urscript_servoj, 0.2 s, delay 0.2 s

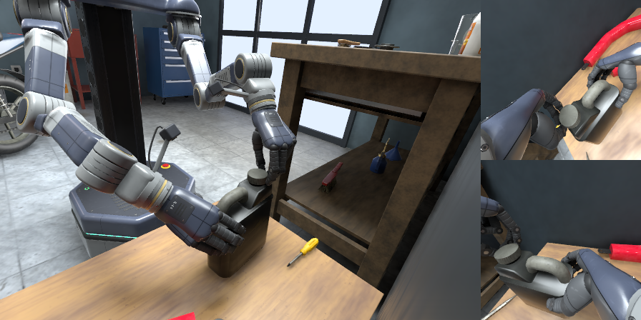R joints 15 50 -33 39 73 -49 -5, 691 -78 129, -5 71 -70, 100 8 1, 64, tips 16 8 124, 22 86 125, 5 87 125, -12 87 122, -27 83 109. L joints -12 56 -5 53 2 -72 3, 685 39 202, 0 0 -100, -97 23 0, 10, tips 12 -35 121, 21 -71 125, 6 -50 118, -10 -43 56, -22 -42 51. Torso joints 261. Camera 966 -333 453, -63 65 -43, 69 72 8
servoj([0.2630, 0.8760, -0.5688, 0.6834, 1.2718, -0.8519, -0.0848]) # right
rq_move(86) # right
set_thumb([0.016, 0.008, 0.124]) # right
set_index([0.022, 0.086, 0.125]) # right
set_middle([0.005, 0.087, 0.125]) # right
set_ring([-0.012, 0.087, 0.122]) # right
set_little([-0.027, 0.083, 0.109]) # right
servoj([-0.2150, 0.9764, -0.0929, 0.9319, 0.0434, -1.2581, 0.0559]) # left
rq_move(228) # left
set_thumb([0.012, -0.035, 0.121]) # left
set_index([0.021, -0.071, 0.125]) # left
set_middle([0.006, -0.050, 0.118]) # left
set_ring([-0.010, -0.043, 0.056]) # left
set_little([-0.022, -0.042, 0.051]) # left
set_torso([0.261])

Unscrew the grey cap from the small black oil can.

servoj([0.2488, 0.8650, -0.5735, 0.6731, 1.2678, -0.8367, -0.0881]) # right
rq_move(126) # right
set_thumb([0.018, 0.053, 0.113]) # right
set_index([0.021, 0.062, 0.122]) # right
set_middle([0.005, 0.075, 0.123]) # right
set_ring([-0.012, 0.081, 0.121]) # right
servoj([-0.2139, 0.9794, -0.0955, 0.9274, 0.0437, -1.2573, 0.0573]) # left
rq_move(255) # left
set_thumb([0.023, -0.067, 0.106]) # left
set_index([0.021, -0.043, 0.117]) # left
set_middle([0.006, -0.045, 0.117]) # left
set_ring([-0.010, -0.042, 0.056]) # left
